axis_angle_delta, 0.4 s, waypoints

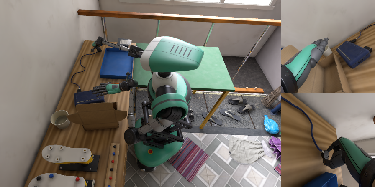R 529 -721 34, -22 -30 -93, 74 -68 4, 15, tips 15 25 125, 15 68 126, 7 44 64, -10 41 58, -22 41 52. L 415 -50 167, 44 -1 -90, -90 2 -44, 29, tips 56 -104 74, 27 -143 97, 5 -153 102, -18 -145 97, -40 -122 85. Base. Camera 282 667 1094, -9 -61 -79, -99 10 3

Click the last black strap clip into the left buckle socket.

right position: 0.8 3.4 0.3; rotation: 0.23 -0.28 -0.93 21.2; gripper: 0.1; thumb: 0.1 1.0 -0.2; index: 0.2 -1.1 -0.3; middle: 0.0 0.0 -0.1; ring: 0.0 0.1 -0.1; little: 0.0 0.1 -0.1
left position: 0.0 0.0 0.0; thumb: 0.1 0.0 0.0; index: 0.0 0.0 0.0; middle: 0.0 0.0 0.1; ring: 0.0 0.0 0.0; little: 0.0 0.1 0.1
base: 0.0 0.0 0.0
